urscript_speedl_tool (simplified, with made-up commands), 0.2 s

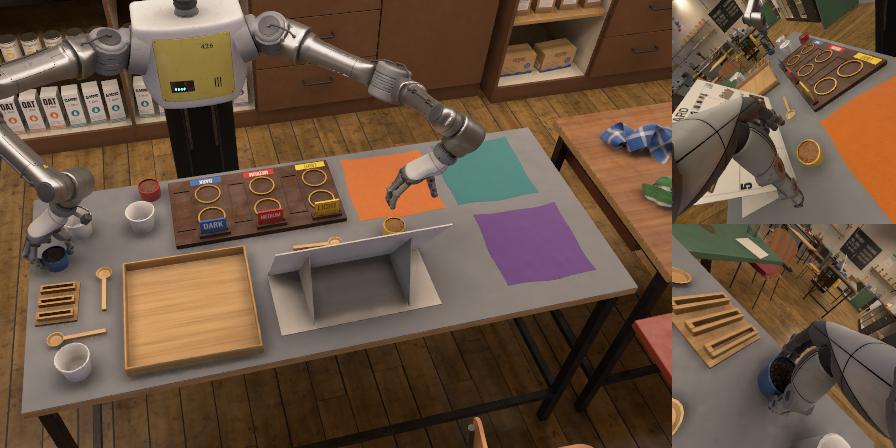R -691 1381 1115, 0 100 0, -87 0 -49, 59, tips 12 10 134, 26 84 136, 7 87 135, -11 43 71. L 245 1257 1253, 0 100 0, 97 0 25, 104, tips 9 10 133, 25 -112 135, 6 -113 135, -11 -113 131. Base. Camera 2231, 3 74 67, 100 -3 0

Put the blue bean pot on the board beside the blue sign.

right: speedl(in_tool([0.000, 0.000, 0.000, 0.00, 0.00, 0.00]), a=5)
right: rq_move(153)
right: set_thumb([0.004, 0.059, -0.002])
right: set_index([-0.002, -0.008, -0.005])
right: set_middle([0.000, -0.028, -0.005])
right: set_ring([0.000, 0.001, -0.007])
left: speedl(in_tool([0.000, 0.000, 0.000, 0.00, 0.00, 0.00]), a=5)
left: rq_move(0)
left: set_thumb([0.000, 0.000, 0.000])
left: set_index([0.000, 0.000, 0.000])
left: set_middle([0.000, 0.000, 0.000])
left: set_ring([0.000, 0.000, 0.000])
set_base([0.000, 0.000, 0.00])
